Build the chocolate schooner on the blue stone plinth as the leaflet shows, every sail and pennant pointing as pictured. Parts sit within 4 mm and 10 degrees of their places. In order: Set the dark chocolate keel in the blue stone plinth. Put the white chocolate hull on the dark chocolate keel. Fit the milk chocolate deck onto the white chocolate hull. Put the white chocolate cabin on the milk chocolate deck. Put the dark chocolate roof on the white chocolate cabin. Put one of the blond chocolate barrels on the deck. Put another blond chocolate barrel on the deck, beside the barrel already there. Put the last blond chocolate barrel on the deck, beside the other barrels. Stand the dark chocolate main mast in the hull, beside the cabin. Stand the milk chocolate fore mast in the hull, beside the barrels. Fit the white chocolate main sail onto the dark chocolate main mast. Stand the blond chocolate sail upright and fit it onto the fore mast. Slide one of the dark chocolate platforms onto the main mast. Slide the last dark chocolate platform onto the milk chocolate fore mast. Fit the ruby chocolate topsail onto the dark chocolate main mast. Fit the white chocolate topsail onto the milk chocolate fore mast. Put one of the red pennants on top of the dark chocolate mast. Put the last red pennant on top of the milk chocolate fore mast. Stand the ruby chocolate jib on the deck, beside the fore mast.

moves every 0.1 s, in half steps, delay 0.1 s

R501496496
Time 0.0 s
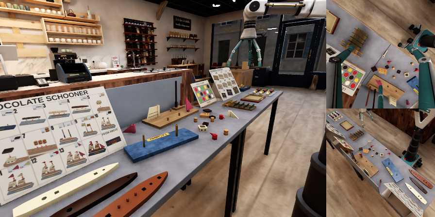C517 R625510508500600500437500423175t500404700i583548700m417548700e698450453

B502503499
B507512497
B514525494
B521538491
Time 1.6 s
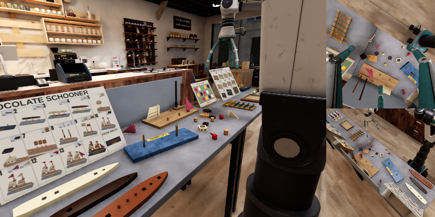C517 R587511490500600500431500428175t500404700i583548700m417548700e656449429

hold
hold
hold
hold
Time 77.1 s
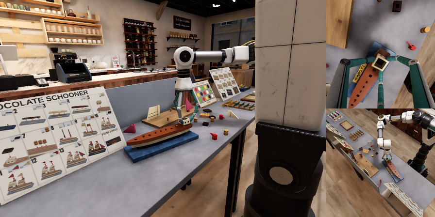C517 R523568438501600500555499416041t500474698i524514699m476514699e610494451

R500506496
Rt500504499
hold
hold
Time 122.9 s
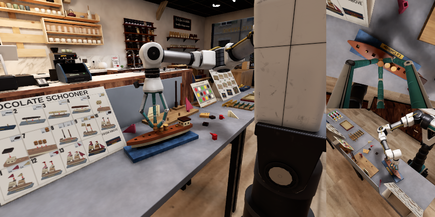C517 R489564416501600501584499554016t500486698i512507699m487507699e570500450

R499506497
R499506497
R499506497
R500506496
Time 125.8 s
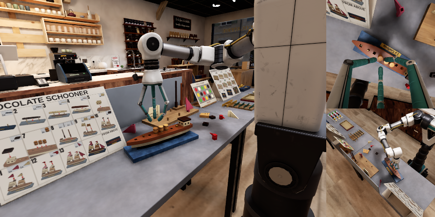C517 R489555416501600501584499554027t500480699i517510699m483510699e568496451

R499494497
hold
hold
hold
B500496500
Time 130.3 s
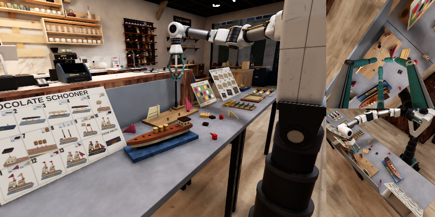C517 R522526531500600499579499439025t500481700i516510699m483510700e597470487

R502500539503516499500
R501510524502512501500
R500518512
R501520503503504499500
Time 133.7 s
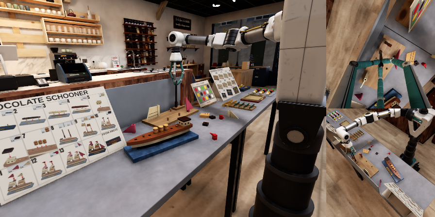C517 R522537538499600500571501429004t500493699i509505699m492504699e596475487

R500446496500498500500
R500442486500494500500
R498442473500488500500
R493450444500482500500
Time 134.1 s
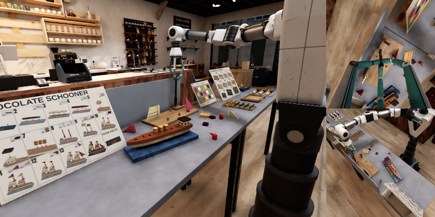C517 R522527536499600500574501433004t500494699i509505699m492504699e596471487

R488464414500474500500
R484476386498468499500
R482480371498462499500
R481482365498456499500
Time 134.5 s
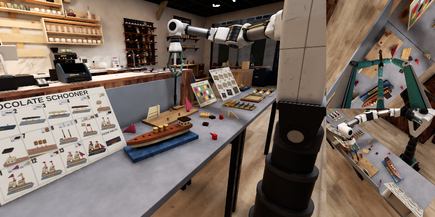C517 R519524521499600500584501445004t500494699i509505699m492504699e601472488

R479480361500452500500t500508497i485494494m515495494e515496502
R480480362498448499500e506484502
R480480362498446499500e502472501
R480482362498444499500e491476499
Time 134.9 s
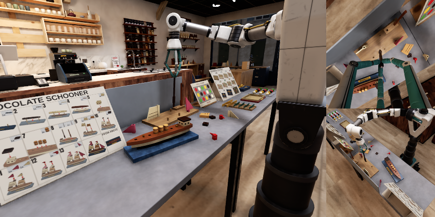C517 R516521498499600501596501472004t500494699i509505699m492504699e602470488

R480484362498444499500e485472498
R480484362498444499500e477478495
R480482362498446499500
R480482362497446501500e463478491
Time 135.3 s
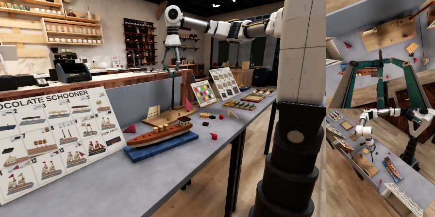C517 R513518475500600501600500505004t500494699i509505699m492504699e598465487

R480482362497448501500e460470489
R479482364497450501500
R480482367498454499500
R482484375498462499500
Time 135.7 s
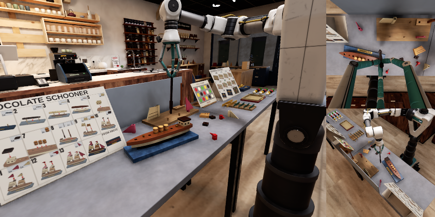C517 R509516452499600500594501535004t500494699i509505699m492504699e589461485

R483486388498468499500
R488488410498476499500i484494494m516495494
R492494431500482500500
R494504454500488500500
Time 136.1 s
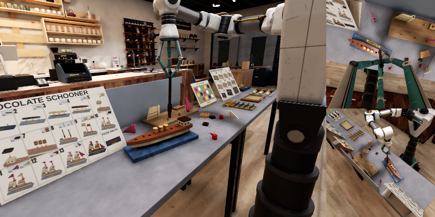C517 R507514435500600500587500550004t500494698i509505699m492504699e580460481

R496514469499490502500
R499520483
R499518490
R500512496500498500500t500507498
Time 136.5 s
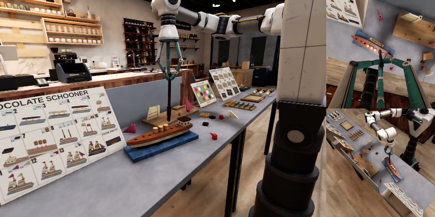C517 R506517431499600499585501553004t500494698i509505699m492505699e578462481

hold
hold
hold
hold
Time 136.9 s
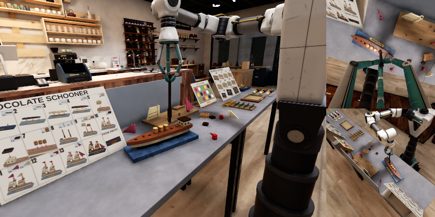C517 R506518431500600499584501554004t500494699i509505699m492505699e578462481

hold
R502502482501500498500
R504508472502500497500
R504518467504498493500
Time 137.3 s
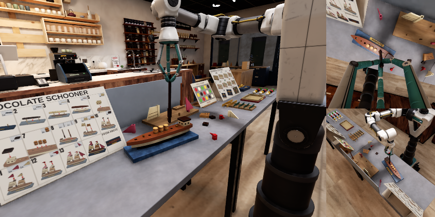C517 R506518430500600500584500554004t500494699i509505699m492505699e577462480

R502524475
R501522484503498495500
R500516493
Rt500506498i484495493m516496493
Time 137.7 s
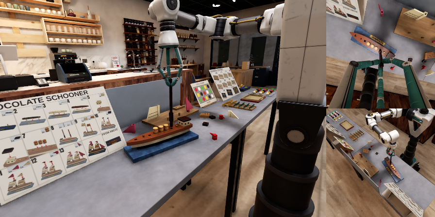C517 R507522427503600502584496555004t500494699i509505699m492505699e574463479

hold
hold
hold
hold
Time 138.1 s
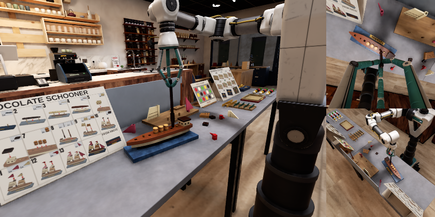C517 R507523427504600502584496555004t500494699i509506699m492505699e574464479

R500500496502500501500
hold
R499502497
R499504497
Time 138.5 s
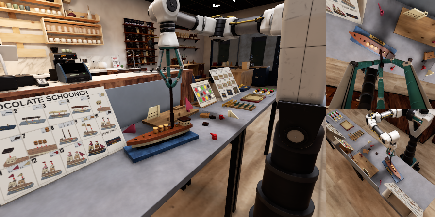C517 R507523427503600502584496555004t500494699i509506699m492505699e574464479

R499506497
R499506497
R500508496
R500512496
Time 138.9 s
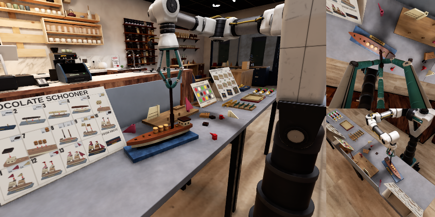C517 R507524427503600502584496555004t500494699i509506699m492505699e574464479

R499498497
R501496498
hold
hold
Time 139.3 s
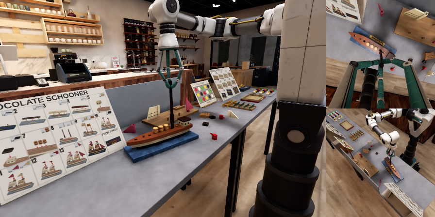C517 R507524427503600502584496555004t500494699i509506699m492505698e574464479

hold
hold
R501486498e504486500
R499476502e503474499
R493470507501502498500e503462499
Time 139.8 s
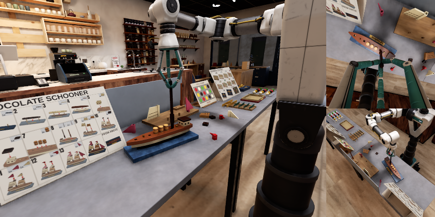C517 R507523427503600502584496555004t500494699i509506699m492505698e574462479

R488474516e503468499
R485478516e503478499
R487482513e504486500
R494490506
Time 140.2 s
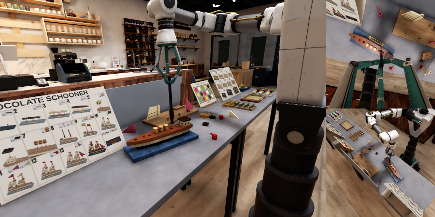C517 R505519430504600502584495554004t500494699i509506699m492505698e574457478

Rt500504498i483495494m517496494
hold
hold
hold
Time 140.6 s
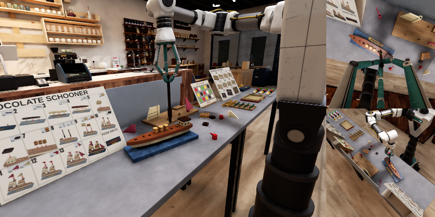C517 R504518431504600502584495554005t500494698i509506699m492505699e574457478

R507502485499500502500
R512508477498502503500
R513516475497502505500
R512520481497502505500
